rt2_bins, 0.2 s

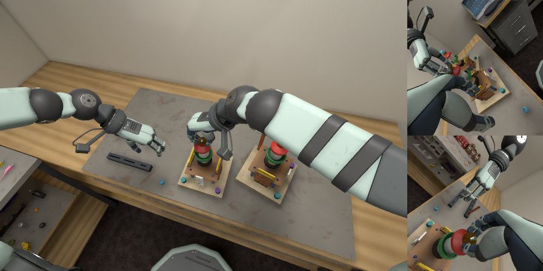R 466 35 235, 0 0 -100, 15 99 0, 19, tips 12 24 104, 20 54 105, 5 56 105, -8 36 47. L 409 181 204, 0 0 -100, -21 98 0, 51, tips 13 -8 105, 20 -71 106, 5 -71 105, -8 -34 56. Base. Camera 220 -87 675, 50 23 -83, 32 -94 -7

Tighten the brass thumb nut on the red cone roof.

0 128 128 128 128 128 104 244 128 128 128 128 128 128 128 128 128 128 128 128 128 128 128 128 128 128 97 128 128 128 128 128 128 128 128 128 128 128 128 128 128 128
